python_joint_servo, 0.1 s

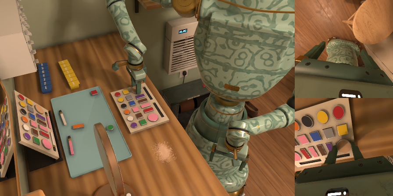R joints 45 101 -87 139 71 -62 113, 205 -398 830, -1 0 -100, -71 -71 1, 43. L joints 17 8 -45 94 51 -117 85, 346 59 686, 0 0 -100, 0 -100 0, 110. Torso joints 324. Base. Camera 1029 -32 1651, -67 -25 -70, -36 93 1
right.servo_j([0.782, 1.756, -1.525, 2.427, 1.233, -1.085, 1.970])
right.gripper.move(0.043)
left.servo_j([0.300, 0.132, -0.794, 1.633, 0.895, -2.037, 1.481])
left.gripper.move(0.110)
torso.move(0.324)
base.move(0.000, 0.000, 0.000)

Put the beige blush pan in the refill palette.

right.servo_j([0.777, 1.745, -1.531, 2.416, 1.217, -1.076, 1.974])
right.gripper.move(0.041)
